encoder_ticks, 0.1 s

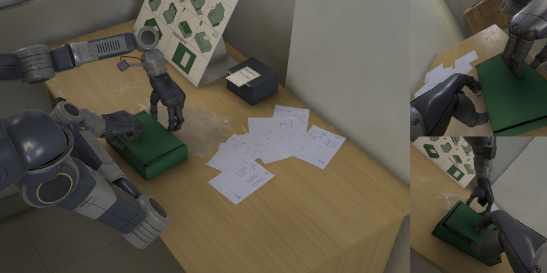R joints 11 36 -82 109 -16 -104 75, 431 5 68, 26 -4 -96, 95 -14 27, 24, tips 15 27 124, 24 66 125, 6 67 125, -10 40 62, -21 39 56. L joints 6 66 -55 37 86 -84 -66, 566 10 44, -17 0 -98, 2 100 0, 54, tips 16 -12 124, 24 -81 125, 6 -82 125, -10 -40 66, -22 -39 60. Torso joints 494. Base. Camera -221 -884 1060, 54 51 -67, 68 -73 0
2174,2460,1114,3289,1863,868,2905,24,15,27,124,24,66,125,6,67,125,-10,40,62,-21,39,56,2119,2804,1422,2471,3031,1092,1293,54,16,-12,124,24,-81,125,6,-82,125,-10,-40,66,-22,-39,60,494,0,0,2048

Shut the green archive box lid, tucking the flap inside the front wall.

2142,2486,1228,3266,2020,839,2859,18,15,31,123,24,65,125,6,64,124,-10,40,60,-21,40,55,2120,2803,1422,2472,3031,1092,1294,53,16,-13,124,24,-81,125,6,-82,125,-10,-40,66,-21,-40,59,494,0,0,2048
